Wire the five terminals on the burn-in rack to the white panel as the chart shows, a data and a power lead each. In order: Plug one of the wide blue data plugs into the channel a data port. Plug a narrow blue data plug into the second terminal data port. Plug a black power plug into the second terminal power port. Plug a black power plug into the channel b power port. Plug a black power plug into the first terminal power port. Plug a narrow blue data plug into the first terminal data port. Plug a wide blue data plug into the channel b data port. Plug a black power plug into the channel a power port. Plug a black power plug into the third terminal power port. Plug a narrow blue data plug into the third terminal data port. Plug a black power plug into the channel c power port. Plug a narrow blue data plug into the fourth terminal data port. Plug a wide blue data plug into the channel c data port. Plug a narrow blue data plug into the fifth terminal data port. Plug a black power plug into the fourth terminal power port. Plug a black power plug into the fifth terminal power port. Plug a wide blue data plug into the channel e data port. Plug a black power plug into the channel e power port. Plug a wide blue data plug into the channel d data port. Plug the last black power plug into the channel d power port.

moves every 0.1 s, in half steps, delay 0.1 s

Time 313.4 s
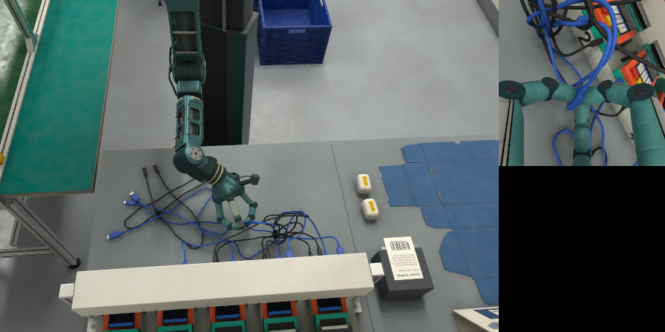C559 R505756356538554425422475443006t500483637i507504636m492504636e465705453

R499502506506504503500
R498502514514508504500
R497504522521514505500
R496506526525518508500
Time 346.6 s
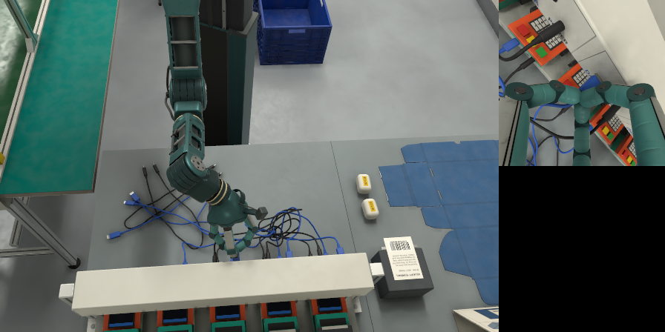C559 R500728329519578441413486453001t500490637i505503634m492505637e468693419

hold
hold
R503500496498500512500
R503498492497500522500
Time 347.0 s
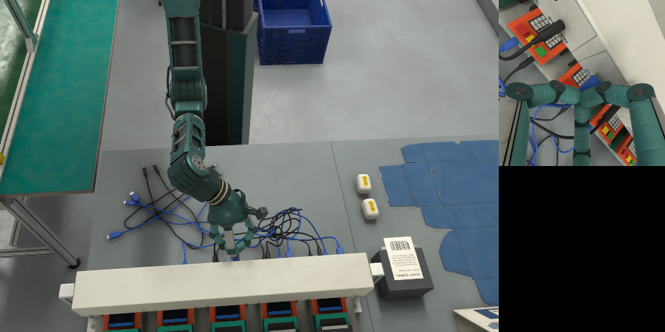C559 R500729329518579441413484453000t500490637i505503634m492505637e469693419

R504496486499500520500
R505496481498500514500
R503496478
R502498474498500500500
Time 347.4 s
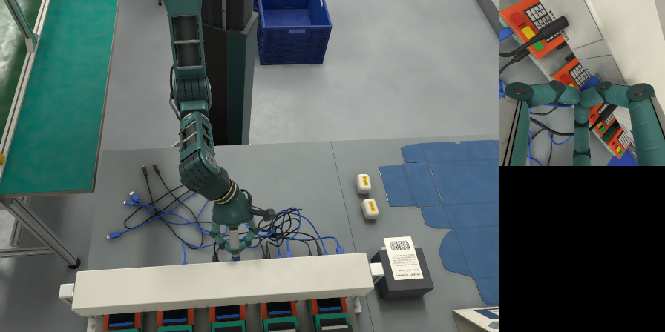C559 R500728329508580440416473453001t500490637i505503634m491505637e472692418

R502498474499500494500
R501500480500500488500
R501498482499500482500
R501498482499500480500i493496495
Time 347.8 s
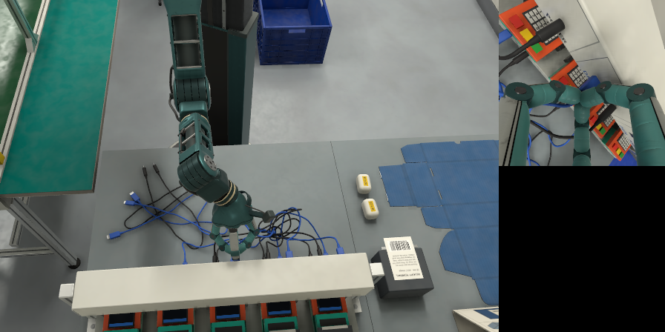C559 R500728328512580441414479453001t500490637i505503634m491505637e470692417

R501498482499500478500
R501498482499500478500
R501498482499500480500
R501500482500500484500
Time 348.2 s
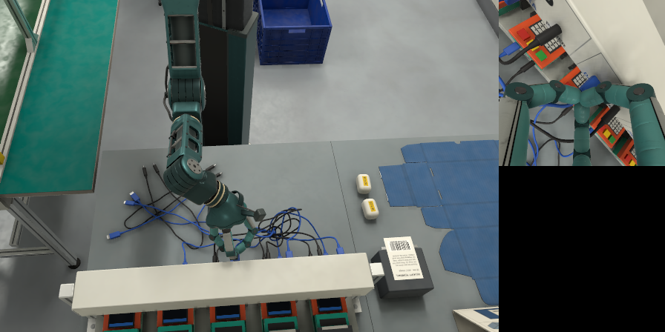C559 R500728328525578442412493453001t500490637i505503634m491505637e467692418

R501498482499500490500
R503498482498502498500
R503498482497502510500
R503498482495500519500
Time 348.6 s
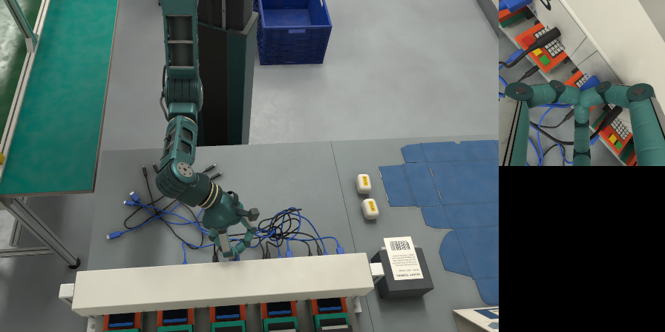C559 R500728328528577442412497453001t500490637i505503634m491505637e467692418

R504498488497500520500
R503500494498500514500
R500502500
R499502506
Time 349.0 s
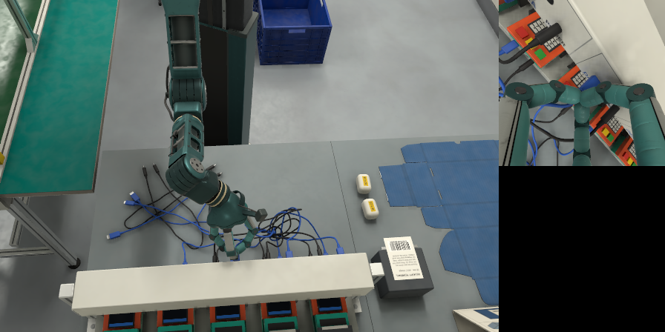C559 R500728328519579441413486453001t500490637i505503634m491505637e469693418

hold
hold
hold
Rm512493490
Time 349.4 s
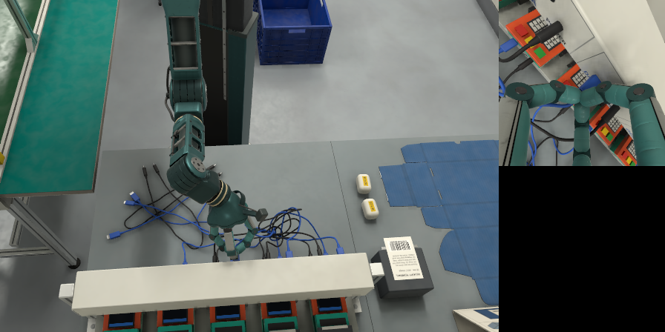C559 R500729328519578441413485453000t500490637i505503635m492505638e469693419

Rt500504495i498499497m507496493
R499496508t500495498i507504500m497502497
R498488514t500488501i513507502m490506499
R498474524t500487502i513507503m489507500
R498466528t500492500
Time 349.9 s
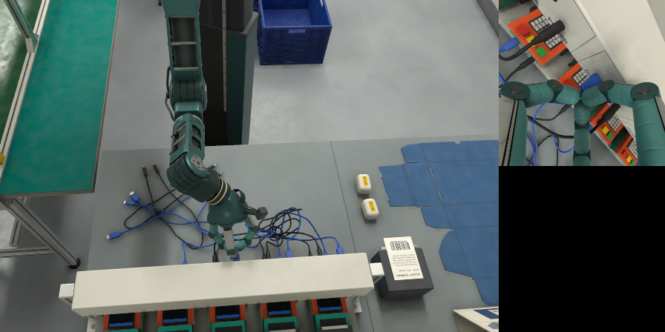C559 R500727330519579441413485453015t500483637i513508635m487508635e468694420

R499476518m496502501
Rt500500499
hold
hold
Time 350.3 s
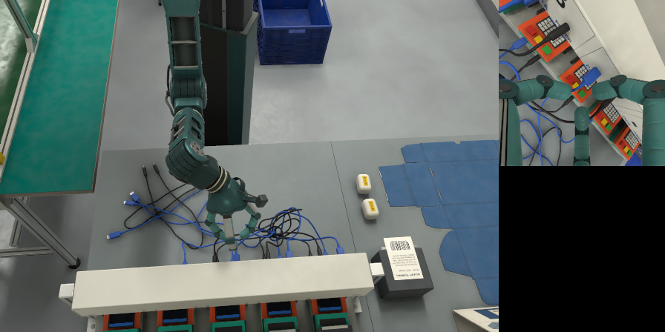C559 R500723333519579441413485453028t500478636i519511637m481511637e468695422

R495482518498502500500t500498500i502501500m498501500
R488468537498504502500t500492500i507504500m493504500
R472474552493514503500t500488503i511507504m489506504
R459488561491528503500t500487508i514508510m486508510
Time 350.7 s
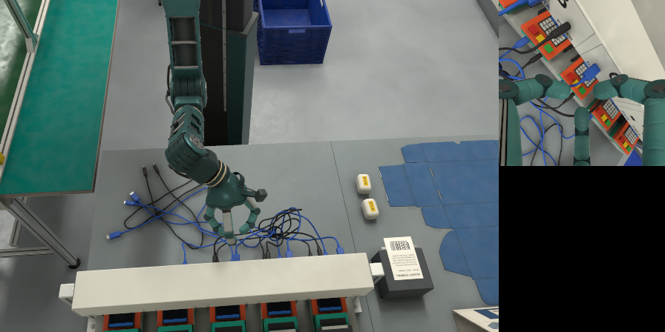C559 R498719338517578439412484455036t500473637i523513637m477513637e468698428

R452502562496534501500t500490509
R452512553500536502500
R453518546504538501500
R457518542506538501500
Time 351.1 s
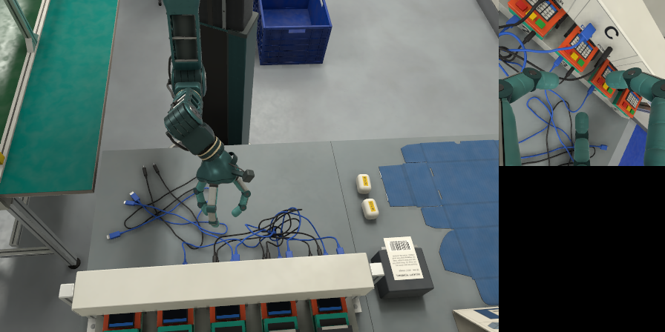C559 R489719349502576435405482476063t500461646i535520646m465520646e467703440

R458516540506536501500
R460516539504536499500
R460518537504536499500
R462518537504536499500t500499500
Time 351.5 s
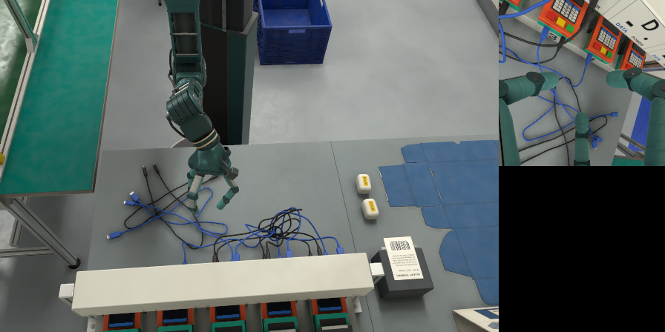C559 R478723359483579441402483505064t500461646i535520647m465520647e466705454

R463520533506538499500
R461522531506538499500
R461524529506536499500
R461526529504536499500
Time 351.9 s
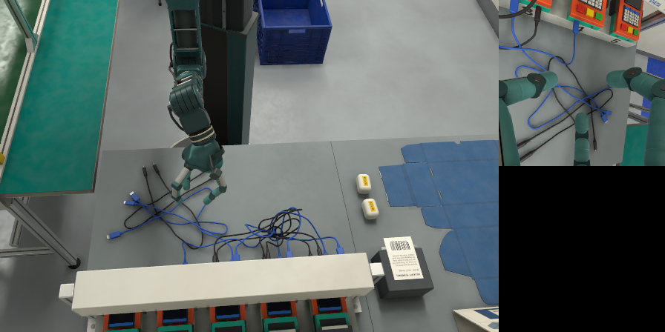C559 R469728367469582451406484531064t500460646i535520647m465520647e465706461

R462528527504536499500
R460530524504536499500
R461532520506536499500
R461536518506538499500
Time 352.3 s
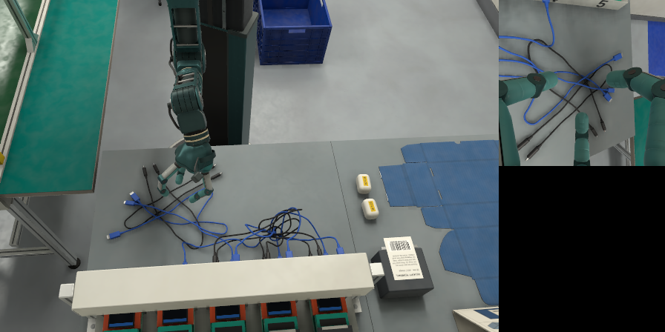C559 R461734373459584464418484555064t500460646i535520647m465520647e465706465

R459538518504538499500
R459540518504536501500
R457542520506536501500
R455544520506536501500
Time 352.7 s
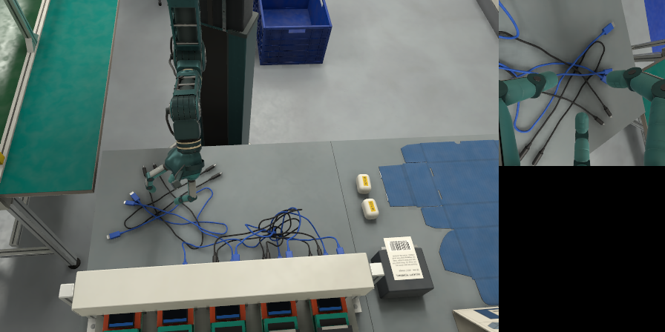C559 R452742377452585480436481574064t500460646i535520647m465520647e465706466

R453548517506536503500
R451550515506536503500
R452550513506532503500
R454546509508528503500
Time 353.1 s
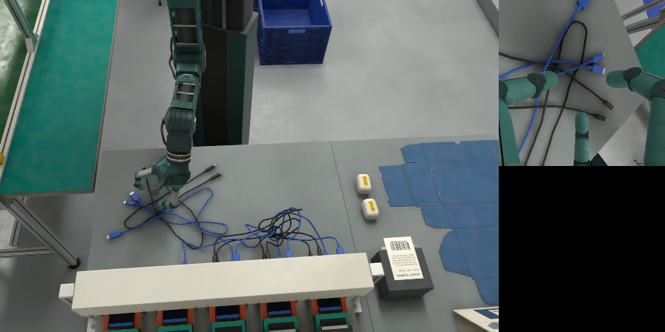C559 R441753381448585497458477588064t500460646i535520647m465520647e465706464

R466538497506518501500
R480530485504510501500
R492516487
hold
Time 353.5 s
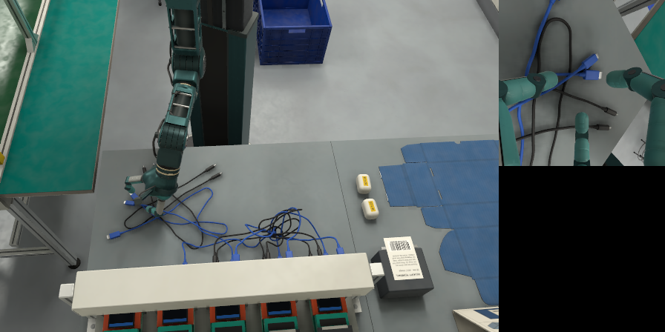C559 R435760381447585507469473591064t500460646i535520647m465520647e465706459

hold
hold
R500500500
R496500497
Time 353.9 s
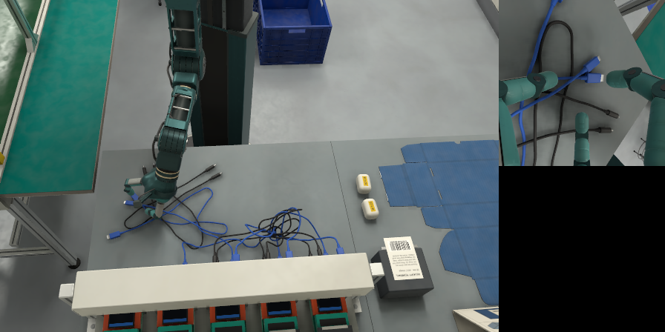C559 R435761381447585507469473591064t500460646i535520647m465520647e465706458

R477500494494500501500
R457500492486500502500
R447500490484502502500
R445500488484502502500
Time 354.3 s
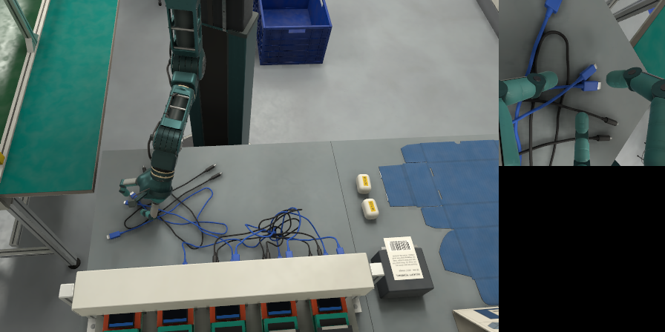C559 R429761379447585502470479593064t500460646i535520647m465520647e464706460

R443500488484500502500
R449504490486500502500
R469516493490500502500
R490528499
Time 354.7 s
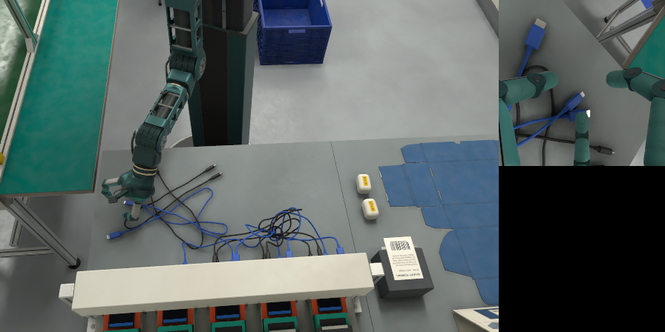C559 R417762376446584493471489595064t500460646i535520647m465520647e464706460

R500520512
R505510523t500500501
R504506529m496502502
R503506531m494504502
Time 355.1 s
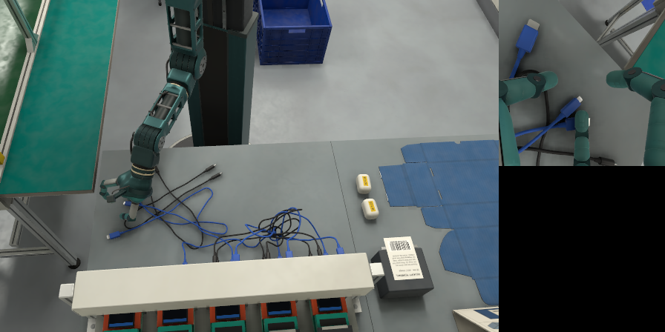C559 R417764379445583492470490595060t500460647i535520647m470517645e465706463

R505506531m492504503
R505506531m491505503
R505506523m489506504
Rm488507504
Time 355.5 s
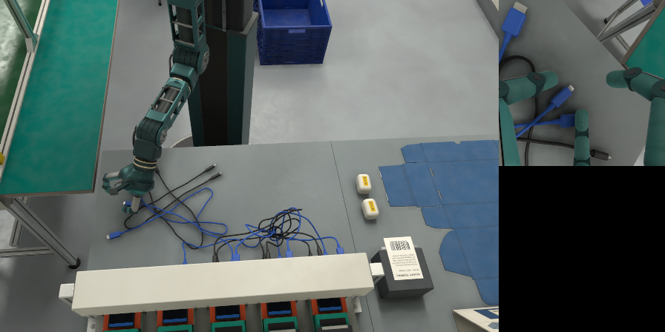C559 R418764384445583492470490595059t500460647i535520647m471517645e466706467

R501506506m487507504
Rm486508504
Rt500502498i498499497m492504499
R506510503504500499500t500506493i493496490m501499491
